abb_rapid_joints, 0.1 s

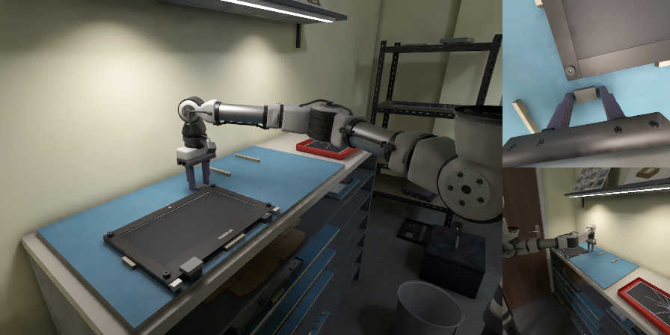R joints 36 94 -87 62 -88 95 -148, 889 -59 29, 0 0 -100, 11 99 0, 46. Torso joints 576. Base. Camera 345 513 376, 49 -79 -36, -85 -52 -2
MoveAbsJ [36.3,93.9,-86.9,62.0,-88.0,94.5,-148.0], vmax, fine, tool0;
g_MoveTo 46.0;
Set_torso [575.9];
Set_base [0.0,0.0,0.0];

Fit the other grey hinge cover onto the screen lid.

MoveAbsJ [36.3,93.7,-87.0,62.1,-88.2,94.3,-148.0], vmax, fine, tool0;
Set_base [0.0,-0.1,0.0];
